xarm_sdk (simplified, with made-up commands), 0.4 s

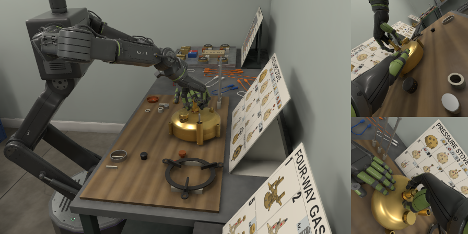R 546 -288 114, -1 0 -100, 98 19 -1, 34, tips 15 22 124, 24 71 125, 6 71 125, -10 40 66, -21 39 59. L 511 -153 31, 7 -37 -93, -17 91 -38, 30, tips 55 -104 74, 27 -143 97, 5 -154 101, -18 -145 98, -40 -123 85. Base. Camera 492 -1297 601, -2 89 -46, 100 -1 -5
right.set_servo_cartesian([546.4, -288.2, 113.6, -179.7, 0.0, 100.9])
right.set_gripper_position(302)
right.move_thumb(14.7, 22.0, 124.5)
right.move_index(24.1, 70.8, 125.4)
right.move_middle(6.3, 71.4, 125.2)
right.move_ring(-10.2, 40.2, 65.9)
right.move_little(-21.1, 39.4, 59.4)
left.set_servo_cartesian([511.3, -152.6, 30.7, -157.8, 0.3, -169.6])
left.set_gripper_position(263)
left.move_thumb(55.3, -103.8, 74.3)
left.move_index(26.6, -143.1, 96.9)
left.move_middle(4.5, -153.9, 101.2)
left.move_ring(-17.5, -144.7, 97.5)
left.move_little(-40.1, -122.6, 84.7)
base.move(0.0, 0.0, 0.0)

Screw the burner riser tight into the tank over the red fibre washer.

right.set_servo_cartesian([548.5, -290.2, 113.0, -179.9, -0.3, 129.7])
right.set_gripper_position(301)
right.move_thumb(15.2, 21.5, 124.5)
right.move_index(24.1, 71.6, 125.3)
right.move_middle(6.3, 71.2, 125.2)
right.move_ring(-10.3, 40.3, 65.2)
right.move_little(-21.5, 39.3, 58.7)
left.set_servo_cartesian([508.6, -148.6, 13.7, -162.4, -0.4, -170.0])
left.set_gripper_position(134)
left.move_thumb(55.0, -104.2, 74.4)
left.move_index(26.6, -142.1, 98.5)
left.move_middle(5.3, -124.3, 123.8)
left.move_ring(-17.5, -143.1, 99.3)
left.move_little(-40.1, -122.6, 84.6)
base.move(-0.1, -0.2, 0.0)
